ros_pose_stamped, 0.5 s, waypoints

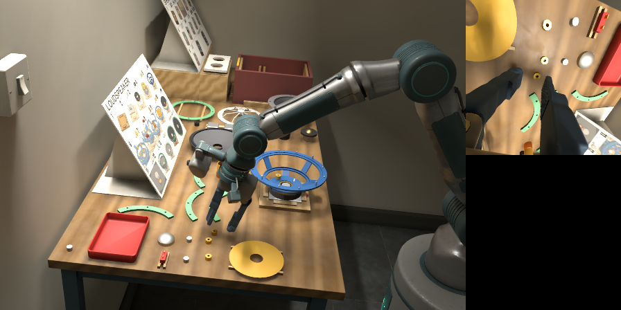R 600 254 46, 26 7 -96, 93 25 27, 38. Base. Camera 185 1121 762, 35 -80 -49, -90 -44 8
pose: {position: {x: 0.6002, y: 0.2540, z: 0.0465}, orientation: {x: 0.603, y: 0.786, z: 0.106, w: 0.084}}
gripper: {position: 0.0379}
base: {forward: 0.0000, left: 0.0000, turn_left: 0.000}

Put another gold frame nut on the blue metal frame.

pose: {position: {x: 0.6006, y: 0.2527, z: 0.0448}, orientation: {x: 0.601, y: 0.787, z: 0.109, w: 0.084}}
base: {forward: 0.0003, left: -0.0001, turn_left: 0.000}
